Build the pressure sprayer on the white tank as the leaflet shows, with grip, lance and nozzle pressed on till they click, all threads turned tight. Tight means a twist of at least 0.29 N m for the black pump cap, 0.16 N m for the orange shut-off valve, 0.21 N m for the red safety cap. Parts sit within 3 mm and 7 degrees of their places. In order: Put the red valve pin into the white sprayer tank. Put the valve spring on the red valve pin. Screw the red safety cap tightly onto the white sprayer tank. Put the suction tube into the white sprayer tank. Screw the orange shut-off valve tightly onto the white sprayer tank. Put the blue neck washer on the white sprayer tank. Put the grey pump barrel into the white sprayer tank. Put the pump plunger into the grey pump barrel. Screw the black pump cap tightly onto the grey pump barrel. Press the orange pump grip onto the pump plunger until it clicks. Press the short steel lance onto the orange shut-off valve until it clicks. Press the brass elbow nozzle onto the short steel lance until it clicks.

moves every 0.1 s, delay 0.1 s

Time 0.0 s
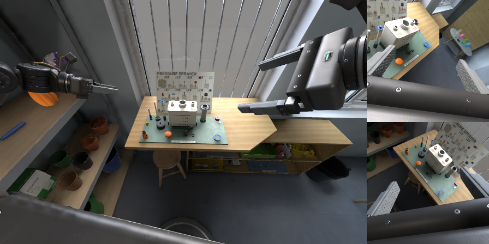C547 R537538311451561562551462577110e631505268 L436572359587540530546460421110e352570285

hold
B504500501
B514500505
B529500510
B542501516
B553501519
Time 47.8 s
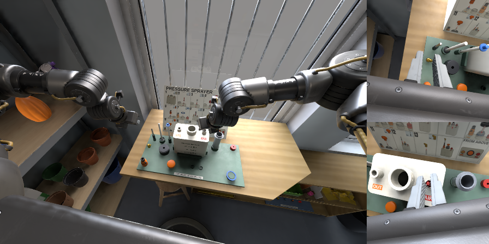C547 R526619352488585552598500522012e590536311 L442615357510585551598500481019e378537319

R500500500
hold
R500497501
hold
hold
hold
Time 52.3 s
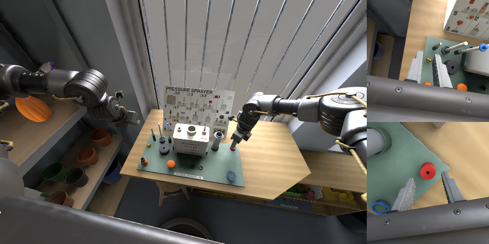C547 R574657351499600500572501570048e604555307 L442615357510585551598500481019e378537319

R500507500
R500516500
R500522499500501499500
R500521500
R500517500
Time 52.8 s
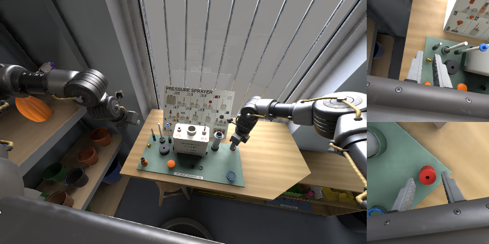C547 R574663351500600500572500569048e602559308 L442615357510585551598500481019e378537319

R500513499
R499507499
hold
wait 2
R501500500500500500460
R501500500500500500460
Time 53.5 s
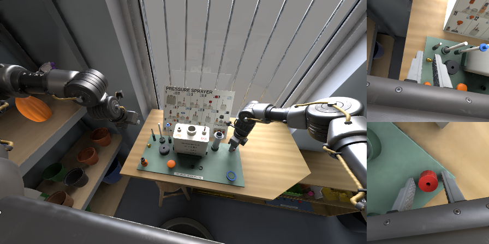C547 R574668351500600500572500569048e601563308 L442615357510585551598500481019e378537319

R500500500500500500460
R500500500500500500462
hold
hold
R500491500
R499477500500499500500
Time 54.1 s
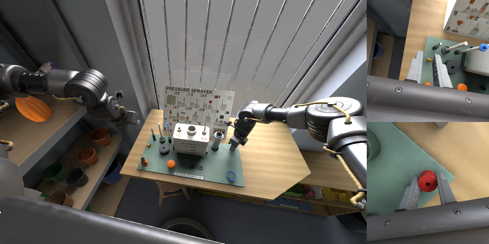C547 R574668351500600500572500569031e601563308 L442615357510585551598500481019e378537319

R494462500501493500500
R486453499500485500500e499461502
R479447499500477500500
R475447499499473500500
R475448498499471500500
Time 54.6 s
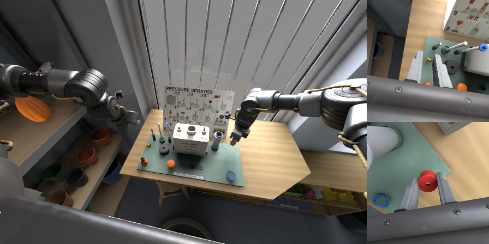C547 R569649351500600501558499581031e601548308 L442615357510585551598500481019e378537319

R474447498499471500500
R475448499499471500500
R474447499500471500500
R469452498500470500500
R462459498500469500500
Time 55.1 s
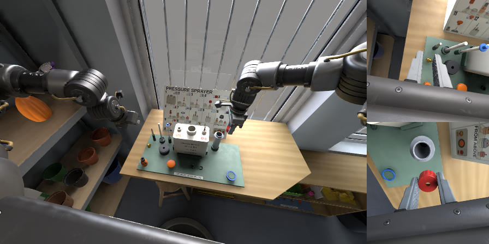C547 R557622350500600501510499599031e594527308 L442615357510585551598500481019e378537319

R454471498499468500500
R447484499499469500500
R448499499500473500500
R458513499500479500500
R473521499500486500500
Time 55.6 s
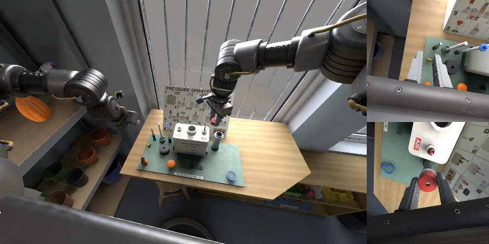C547 R534610350500600500458500591031e575517309 L442615357510585551598500481019e378537319

R489523499
R498517500
R501509500
hold
hold
